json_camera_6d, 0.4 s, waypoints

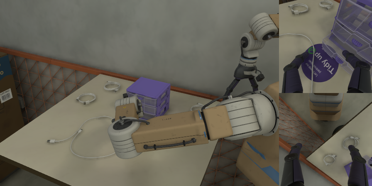R 402 20 1124, -1 87 49, -95 15 -28, 126, tips 0 -74 146, 0 74 147. L -56 114 1262, -15 23 96, 94 -26 20, 95, tips 0 56 146, 0 -56 147. Camera 750, 1 -87 -49
{"right": {"position": [0.402, 0.020, 1.124], "rotation": [0.322, 0.463, -0.826, -0.947, 0.152, -0.284], "gripper": 0.126, "thumb": [0.000, -0.074, 0.146], "index": [0.000, 0.074, 0.147]}, "left": {"position": [-0.056, 0.114, 1.262], "rotation": [-0.298, -0.938, 0.176, 0.943, -0.261, 0.205], "gripper": 0.095, "thumb": [0.000, 0.056, 0.146], "index": [0.000, -0.056, 0.147]}}

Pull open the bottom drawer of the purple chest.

{"right": {"position": [0.402, 0.020, 1.125], "rotation": [0.322, 0.463, -0.826, -0.947, 0.152, -0.284], "gripper": 0.126, "thumb": [0.000, -0.074, 0.146], "index": [0.000, 0.074, 0.147]}, "left": {"position": [-0.070, 0.131, 1.240], "rotation": [-0.297, -0.939, 0.175, 0.944, -0.260, 0.205], "gripper": 0.095, "thumb": [0.000, 0.056, 0.146], "index": [0.000, -0.056, 0.146]}}
